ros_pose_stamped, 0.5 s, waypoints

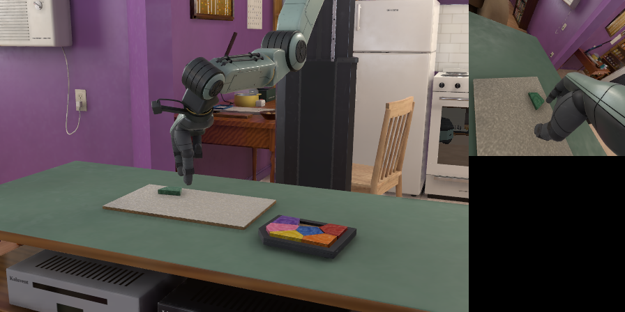R 463 -382 70, 0 0 -100, -95 -30 0, 37, tips 19 17 149, 19 95 150, 7 53 90, -14 48 79. Base. Camera 1691 -251 389, -98 -1 -22, -1 100 0
pose: {position: {x: 0.4625, y: -0.3818, z: 0.0702}, orientation: {x: 0.805, y: -0.593, z: 0.001, w: 0.000}}
gripper: {position: 0.0372}
thumb: {thumb_x: 0.0193, thumb_y: 0.0174, thumb_z: 0.1486}
index: {index_x: 0.0193, index_y: 0.0948, index_z: 0.1500}
middle: {middle_x: 0.0075, middle_y: 0.0527, middle_z: 0.0897}
ring: {ring_x: -0.0136, ring_y: 0.0484, ring_z: 0.0794}
base: {forward: 0.0000, left: 0.0000, turn_left: 0.000}

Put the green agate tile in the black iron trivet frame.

pose: {position: {x: 0.4207, y: -0.4134, z: 0.0545}, orientation: {x: 0.651, y: -0.759, z: -0.001, w: 0.000}}
thumb: {thumb_x: 0.0193, thumb_y: 0.0184, thumb_z: 0.1486}
index: {index_x: 0.0192, index_y: 0.0938, index_z: 0.1500}
middle: {middle_x: 0.0075, middle_y: 0.0529, middle_z: 0.0898}
ring: {ring_x: -0.0136, ring_y: 0.0484, ring_z: 0.0789}
